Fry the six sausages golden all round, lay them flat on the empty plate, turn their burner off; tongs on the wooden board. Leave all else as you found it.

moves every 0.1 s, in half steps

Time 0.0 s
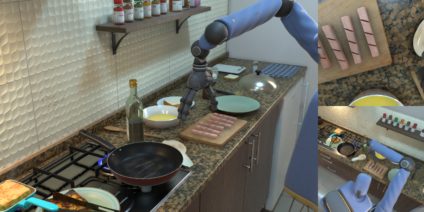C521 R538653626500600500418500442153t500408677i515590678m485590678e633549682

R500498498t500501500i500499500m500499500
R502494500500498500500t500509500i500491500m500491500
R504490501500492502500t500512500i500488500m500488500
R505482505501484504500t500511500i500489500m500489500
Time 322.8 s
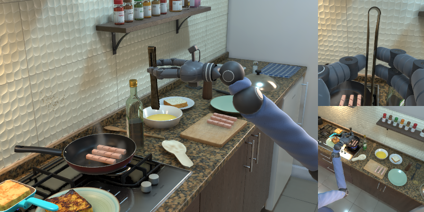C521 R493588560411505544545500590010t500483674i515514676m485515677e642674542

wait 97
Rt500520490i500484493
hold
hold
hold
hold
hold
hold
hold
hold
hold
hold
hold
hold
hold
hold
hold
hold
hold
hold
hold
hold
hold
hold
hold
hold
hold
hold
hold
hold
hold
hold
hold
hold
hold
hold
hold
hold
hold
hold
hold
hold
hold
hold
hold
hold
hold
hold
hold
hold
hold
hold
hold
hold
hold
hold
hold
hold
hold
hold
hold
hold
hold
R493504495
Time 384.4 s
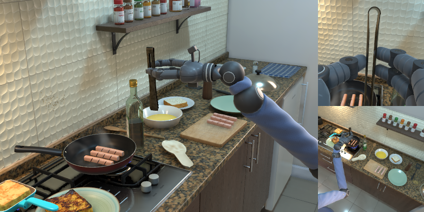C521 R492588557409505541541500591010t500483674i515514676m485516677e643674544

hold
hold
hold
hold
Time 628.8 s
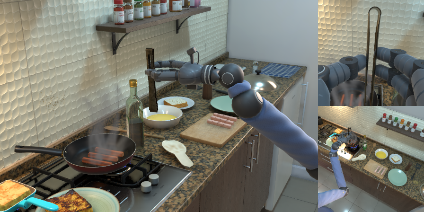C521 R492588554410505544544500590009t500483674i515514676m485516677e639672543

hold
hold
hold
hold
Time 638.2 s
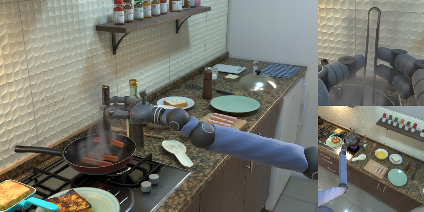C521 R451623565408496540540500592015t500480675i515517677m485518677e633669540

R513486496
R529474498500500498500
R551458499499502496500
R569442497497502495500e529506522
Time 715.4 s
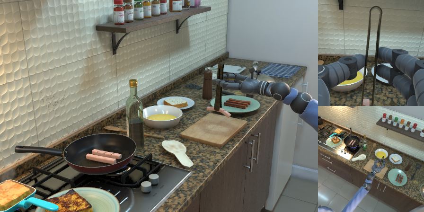C521 R563627651418499557557500582015t500481676i515517677m485519677e703690540

R431474416497496495500e450506481
R431474414497496495500e446506478
R433476414498496498500e447506476
R433476414498496498500e445506474
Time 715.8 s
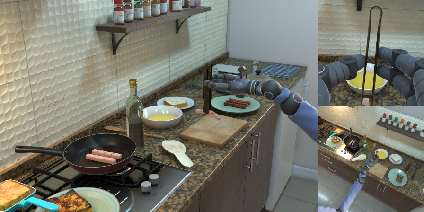C521 R548623633416503555555500584015t500481676i515517677m485519677e692692534

R431476412498496498500e442504470
R433476412500496498500e442504466
R433478412500496500500e443504462
R433476412e443502460
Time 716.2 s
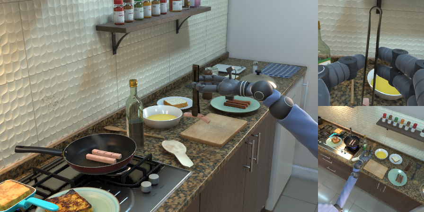C521 R533619615415505552553500585015t500481676i515517677m485519677e679693526

R434476410500496500500
R434476410
R435478412500496500500
R435476412
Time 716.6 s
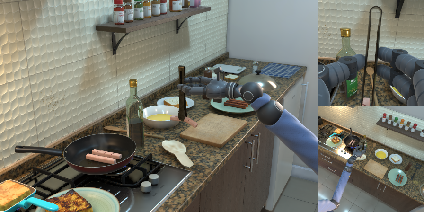C521 R519615596414505550550500586015t500481676i515517677m485519677e666693516

R435478412500498500500e441492460
R433476416502498500500
R426478423500496500500
R419478432500496500500
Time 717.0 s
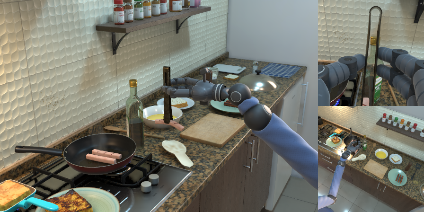C521 R503611578413505549549500587015t500481676i515517677m485519677e653690507

R413480445
R407480457500496500500e428468492
R403486468500496502500e435466503
R402498478502496502500
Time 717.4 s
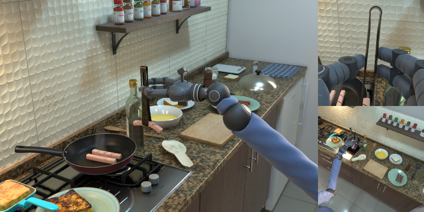C521 R486608570412505547547500588015t500481676i515517677m485519677e637684503

R409516489503496505500
R413534498503496505500
R420552507503496506500
R425566514503496508500e481486518
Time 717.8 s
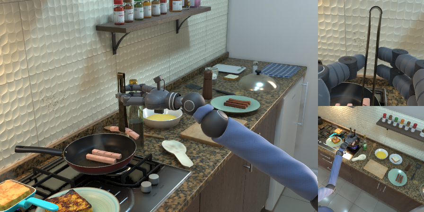C521 R463615569411500545545500589015t500481676i515517677m485519677e629679504

R444570512503496508500e494492517
R462570509e500498512
R484562502502498502500
R498548498
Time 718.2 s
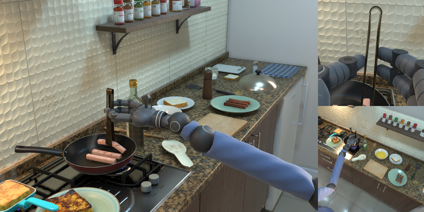C521 R453630571410496543543500590015t500481676i515517677m485519677e629678505

R503530496
R501518496t500508497i500494498m500494498
R501506496t500503499i500498499m500498499
Rt500499500i500501500m500501500
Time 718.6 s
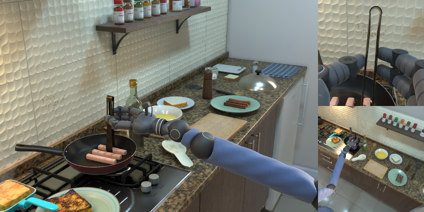C521 R453635571410496543543500590015t500481676i515518677m485519677e630679505

Rt500498500i500502500m500502500
hold
hold
hold
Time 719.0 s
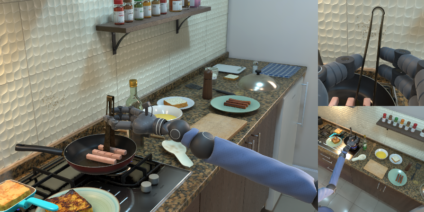C521 R453635571410496543543500590023t500476677i515521677m485522678e630679505

R502488498t500503499i500498499m500498499
R502476498t500504499i500497499
R505456495m500497499
R511444491t500505498m500496499
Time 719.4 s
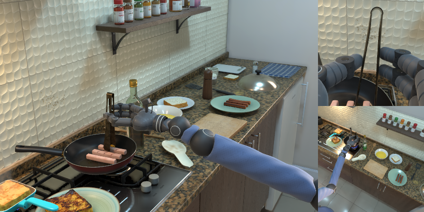C521 R454630571410496543543500590023t500476676i515521677m485523678e629679505

R528438484i500496499e502500500
R546442476t500505498e513508496
R546454476m500495499e515510492
R533468480t500505499i500496499e509508495
